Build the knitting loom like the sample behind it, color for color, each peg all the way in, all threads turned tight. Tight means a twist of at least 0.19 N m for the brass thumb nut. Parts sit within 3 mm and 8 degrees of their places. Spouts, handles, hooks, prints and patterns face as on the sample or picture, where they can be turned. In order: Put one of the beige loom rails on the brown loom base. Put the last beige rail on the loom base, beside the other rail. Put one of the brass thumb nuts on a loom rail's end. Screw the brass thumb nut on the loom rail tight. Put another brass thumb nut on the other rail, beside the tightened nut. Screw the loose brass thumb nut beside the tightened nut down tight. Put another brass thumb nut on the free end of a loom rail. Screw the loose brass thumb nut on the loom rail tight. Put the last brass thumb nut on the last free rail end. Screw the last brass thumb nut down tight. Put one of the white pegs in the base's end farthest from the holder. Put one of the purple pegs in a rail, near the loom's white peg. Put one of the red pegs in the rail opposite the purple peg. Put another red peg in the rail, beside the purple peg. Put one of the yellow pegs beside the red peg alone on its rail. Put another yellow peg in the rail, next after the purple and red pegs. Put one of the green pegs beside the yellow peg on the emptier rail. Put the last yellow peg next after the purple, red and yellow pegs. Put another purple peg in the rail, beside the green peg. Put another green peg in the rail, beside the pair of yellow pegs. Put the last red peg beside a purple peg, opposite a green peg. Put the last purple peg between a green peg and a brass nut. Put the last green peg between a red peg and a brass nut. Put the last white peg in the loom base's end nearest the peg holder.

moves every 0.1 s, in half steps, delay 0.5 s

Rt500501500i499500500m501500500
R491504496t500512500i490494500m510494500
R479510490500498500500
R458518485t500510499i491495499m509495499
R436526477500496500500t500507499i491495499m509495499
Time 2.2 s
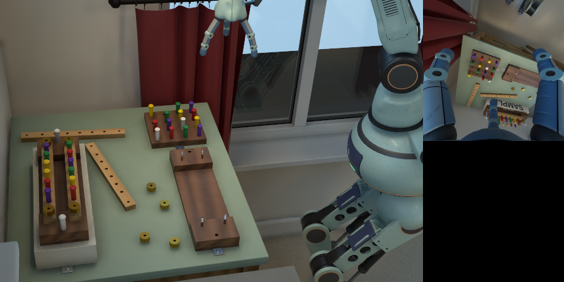C537 R524717657500600500503500400142t500418647i571541647m429541647e607634644

R420534468500494500500t500506500i490495500m510495500
R410540464500494500500t500505500i490494500m510494500
R406540463500494500500t500506500i489494500m511494500
R406540463500494502500t500507500i490494500m510494500
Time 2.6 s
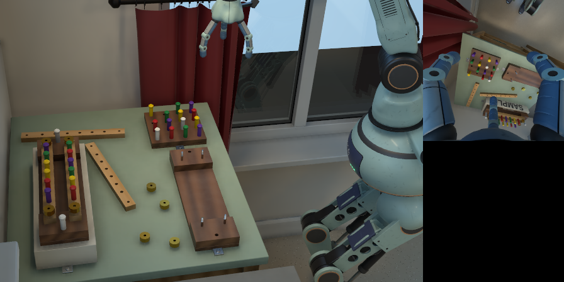C537 R521719656500600500504500400126t500429647i561535647m439535647e605634644

R406540463498494502500t500508500i490494500m510494500
R410540464498494502500t500509500i490494500m510494500
R422534470t500509500i490494500m510494500
R440526478500496502500t500509500i491495500m509495500
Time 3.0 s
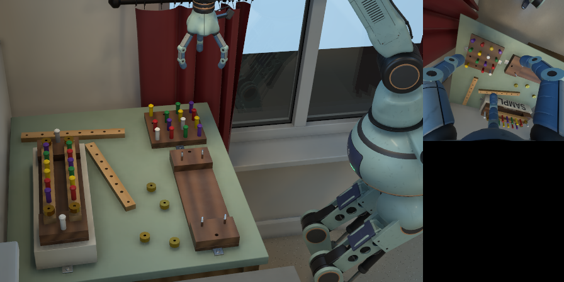C537 R503726649501600500508500400103t500437647i550529647m450529647e589643643

R460518484t500511500i496497500m504497500
R475512489t500512500i497498500m503498500
R487504495t500501500
Rt500509498i485491496m515491496
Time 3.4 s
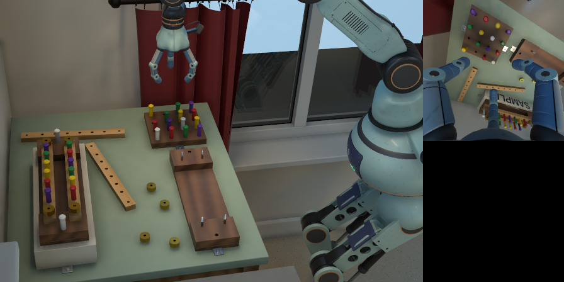C537 R484734641501600500513500401078t500447646i538522647m462522647e571660641

R500500500t500505500i499500500m501500500
Rt500513498i488493496m512493496
Rt500501501i506504502m494504502
Rt500498501m494503501 B504500502
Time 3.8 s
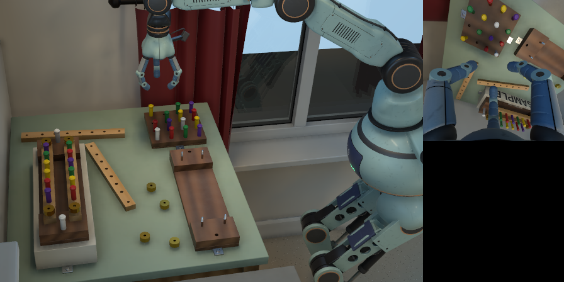C537 R476738638500600500514500401059t500460647i532518647m468518647e563673639

B514498506
B528497512
B541495518
B551494523
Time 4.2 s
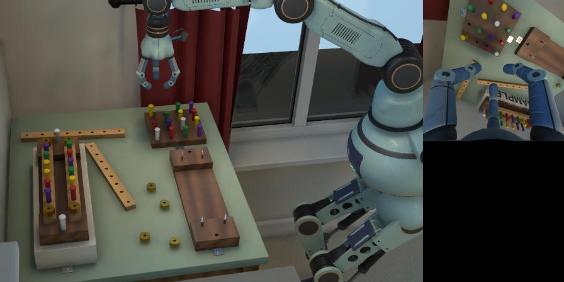C537 R475738638500600500514500401040t500469645i523513645m477513645e562674639

B558494526
B561494528
B561494528
B559494526
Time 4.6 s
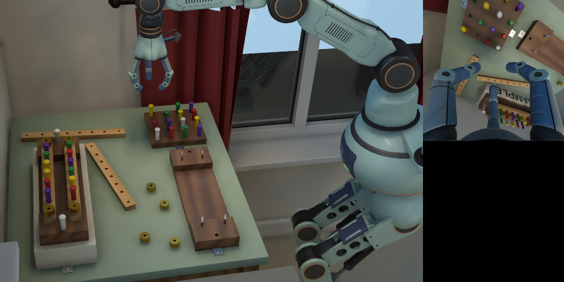C537 R471737636499600500516500401053t500465647i530517647m470517646e556673638

B551495523
B543496519
B530497514
B516498508
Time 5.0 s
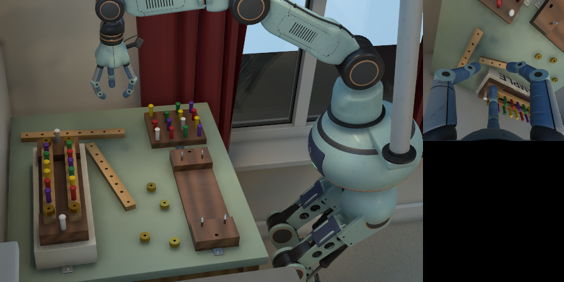C537 R443738623500600500524500403054t500465647i530517647m470517646e533673634

hold
hold
R502498500
hold
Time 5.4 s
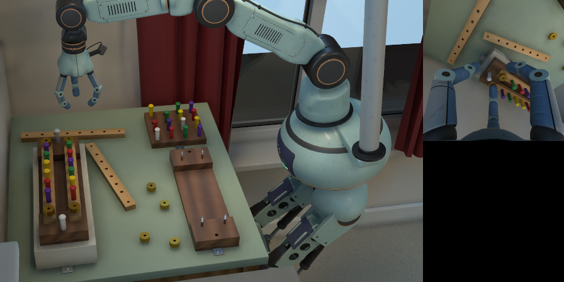C537 R423738611500600500530500405054t500465647i530517647m470517646e510674627

hold
hold
hold
R498510508500502500500
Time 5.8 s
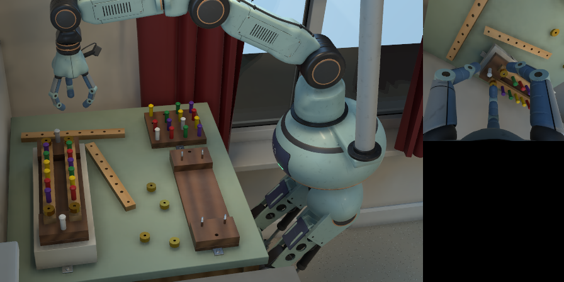C537 R422738610500600500531500405054t500465647i530517647m470517646e507674626

R495524518
R491540532500506500500
R489554542500508500500
R488568552500510500500
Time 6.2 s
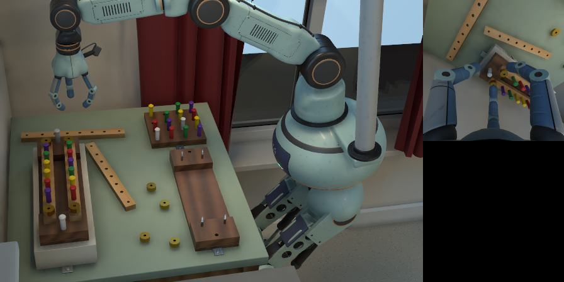C537 R422738610500600500531500405054t500465647i530517647m470517646e507674626

R486576558500510500500
R486580560500510502500
R486578560500512502500
R486574558500512500500
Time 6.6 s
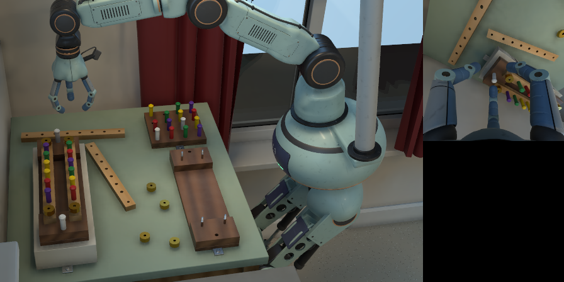C537 R420744615500600500528500404054t500465647i530518647m470517646e506675628

R486570553500510500500
R489558538
R493542526500504502500
R498528514
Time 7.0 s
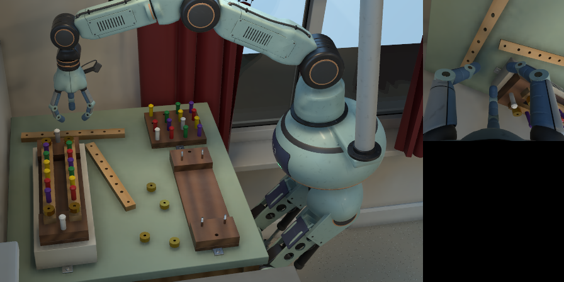C537 R417759625500600500522500402054t500465647i530518647m470517646e502680633

R500518508
R498512504502502500500
R498508500
R500504498500500500500
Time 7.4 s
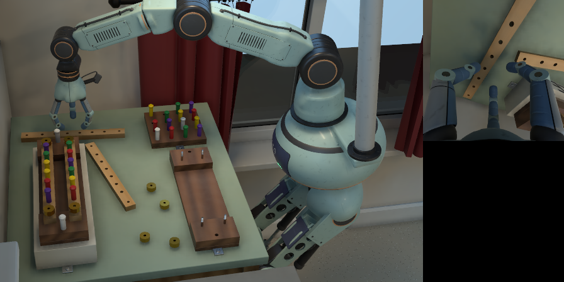C537 R414774637500600500515500401054t500465647i530518647m470517646e498688638

hold
hold
hold
R500508498
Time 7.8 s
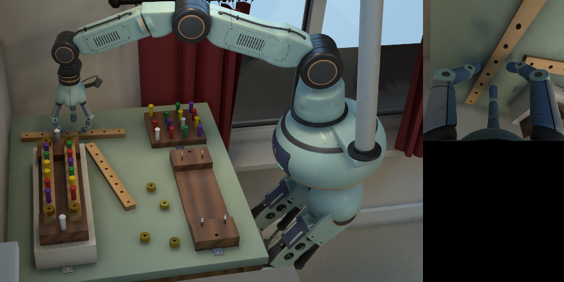C537 R414778639500600500513500401054t500465647i530518647m470517646e497691639

R500518494
R500524494
R498524498t500505500i495497500m505498501
R500522500m509495501
R500520500t500505500i495497500m504498500
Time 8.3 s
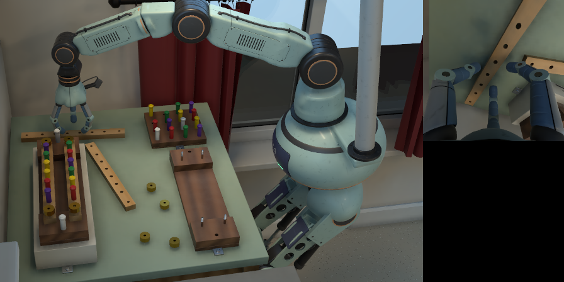C537 R414779639500600500513500401054t500465647i530518647m470517646e497691639

R500510500t500505500i495497500m505497500
Rt500501500i498499499m503498499
Rt500504499i494497498m507496498
R500500500t500506497i492495496m510494496
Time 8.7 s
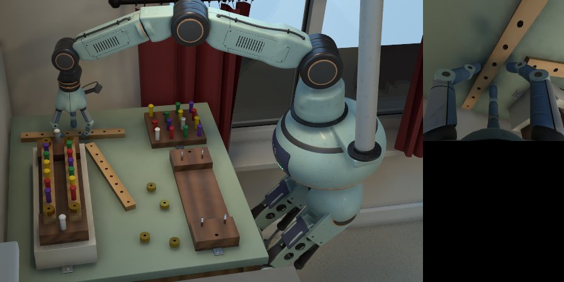C537 R414782638500600500513500401054t500465647i530517647m470517646e497694639

hold
Rt500508498
Rt500508498i497496499m503496499
Ri498496500m502495499
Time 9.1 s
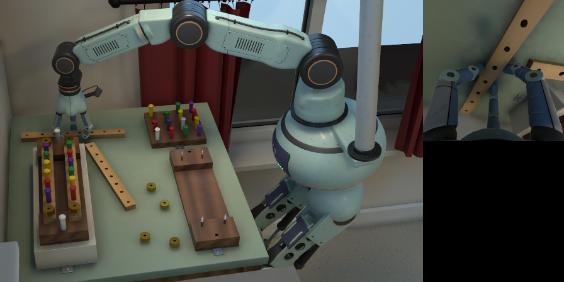C537 R414786638500600500513500401039t500471647i523514647m477514647e496695639

R500498500
R500486500
R502470498
R512456492500504500500i499495498m501494498
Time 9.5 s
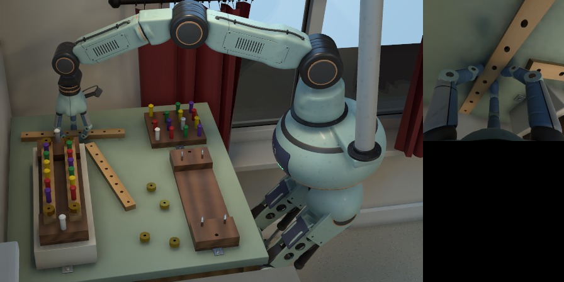C537 R414786638500600500513500401031t500472646i518512644m483512645e496695639

R523452481500512500500
R541462469500522500500
R559474456500528500500
R570482448500534498500
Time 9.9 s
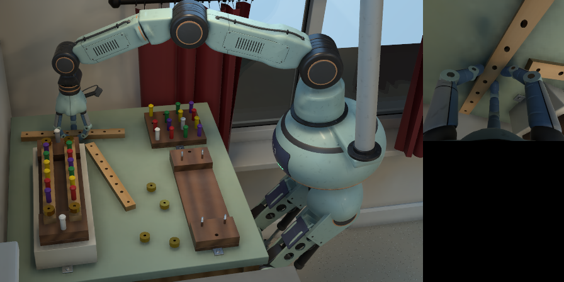C537 R414785638500600500513500401031t500472647i518512645m483512645e496694639

R572488446500536498500
R570490446500536498500i500495499m500494499
R572490446500536498500
R572490446500536500500
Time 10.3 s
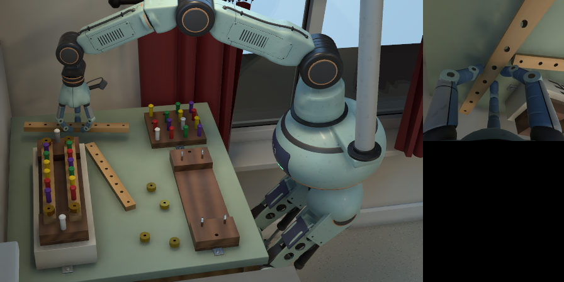C537 R419776634499600500505500400031t500472647i518512645m483511645e501683637

R572488446500536500500
R572488446500536498500
R572490446500536498500i501494499
R572490446498538498500
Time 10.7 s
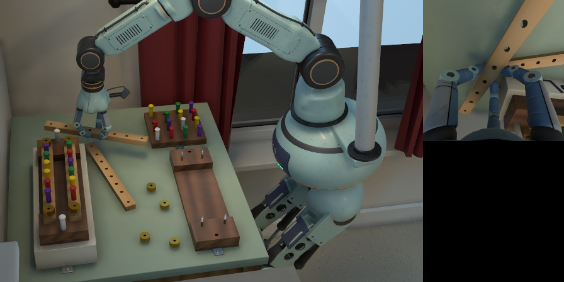C537 R434773622499600500478500402031t500472647i518512645m483511645e509668631

R572488446498538498500
R572490446500536500500
R572490444500536500500t500508497i496497498m504496498
R574490444500536498500
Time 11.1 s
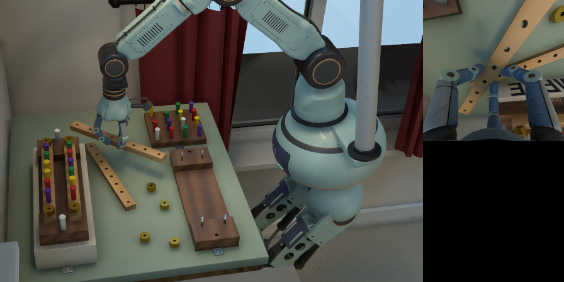C537 R448771612499600500456500410031t500472647i518512645m483511645e519657626

R572490446500536498500
R572490446500538498500
R570488446498536500500
R570490448498534500500
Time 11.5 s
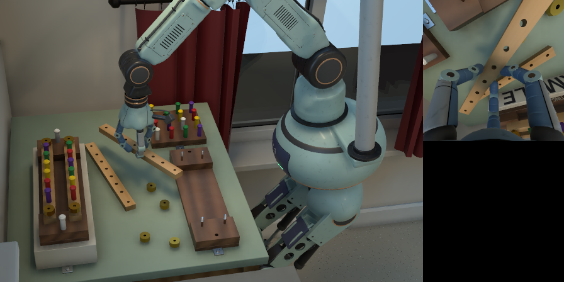C537 R464769600499600500433499426031t500471647i518511645m483511645e527650622

R568492450500534498500
R555496458500530498500
R539502469500522498500
R525506479498514500500
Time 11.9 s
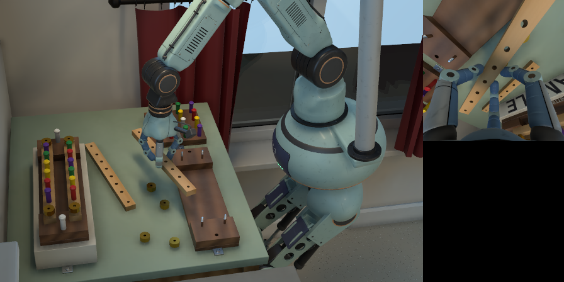C537 R482767586500600500413500450030t500472647i517512644m484512645e536645618

R516508487498508500500
R508508496
R502508500t500507498i498495499
hold
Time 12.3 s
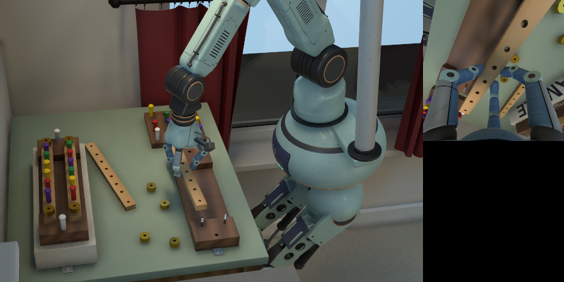C537 R496765576499600500404499473030t500472647i517512644m484512645e542642615

R500500500
hold
hold
R500502500
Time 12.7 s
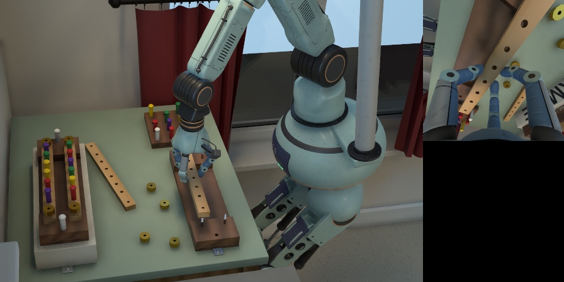C537 R500767573499600500402499480030t500472647i517512644m484512645e543642614

R498506500500500498500
R498508500
R498510498
R498510498
R500510500
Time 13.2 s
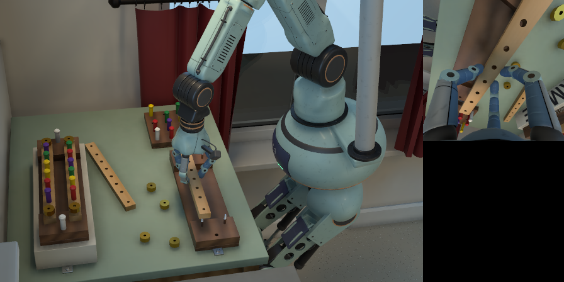C537 R500767573500600499402499479030t500472647i517511645m484512645e543642614

R500510500
R500510500
R500510500
R500510500
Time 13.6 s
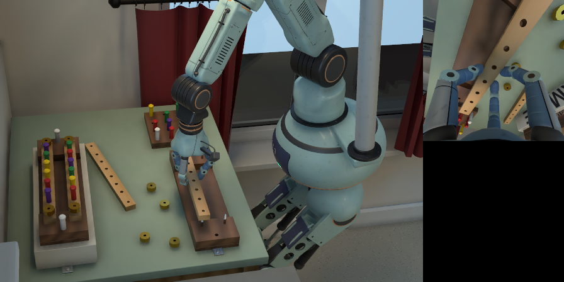C537 R499769572500600499402500479030t500472647i517511645m484512645e542643613

R500510500m502494498
R500510500
R500510502
R500510502i497497498m504496498
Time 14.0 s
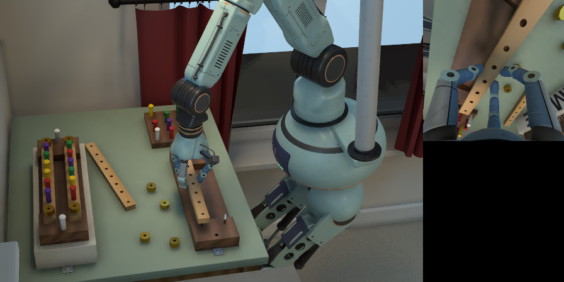C537 R499771572500600499402500479030t500472647i517511645m484512645e540644612

R500510500
R500510500
R500510500
R500498500i500496500m502495499
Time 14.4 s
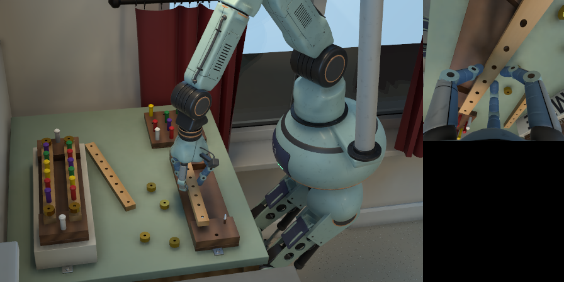C537 R499774572500600499402500479030t500472647i517511645m484511645e539645611

hold
hold
hold
hold
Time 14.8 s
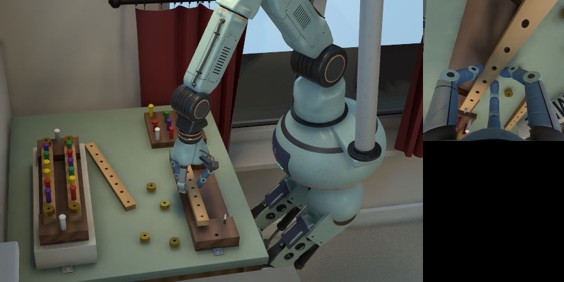C537 R499776572500600499402500479029t500472647i516512644m485512645e538646610

hold
R502500500i501496499m499495499
R502504500502500500500t500506498i502497500m498496500
R502506498m497496500
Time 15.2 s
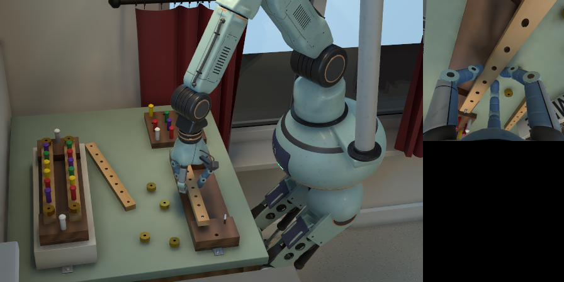C537 R499776572500600499402500479029t500472647i516512644m486511645e538646610

R500508498504500500500t500505498i503498501
R500508500
R502508500504500500500m498497500
R502506500504502502500
Rm498497500
R500502500500500500500t500504499
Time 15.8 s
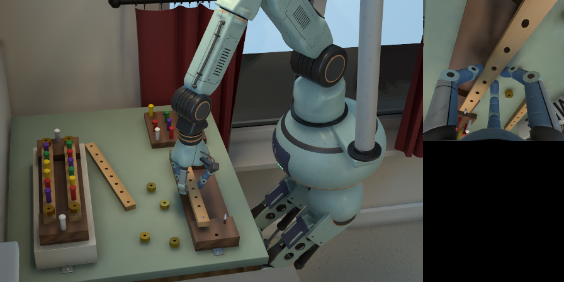C537 R499777572500600501402501479030t500471647i517512644m484512645e538646610

hold
R500500500
Rt500503499i501499500m499498500
Rt500501500i500499500m500499500
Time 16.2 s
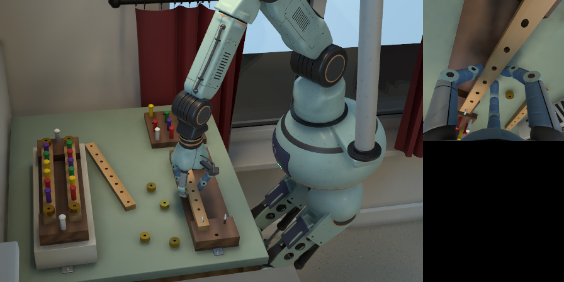C537 R499778572500600504402500480031t500472647i518512645m484512645e537648608

R500498500t500499500i501501500m499501500
Rt500497500i503502500m497502500
R500494500t500495499i506503500m493503500
R500482500t500493500i510504501m488505501
R494470502t500497500m490504501
R468468513500496500500i506502501m493502501
R441474524498490502500
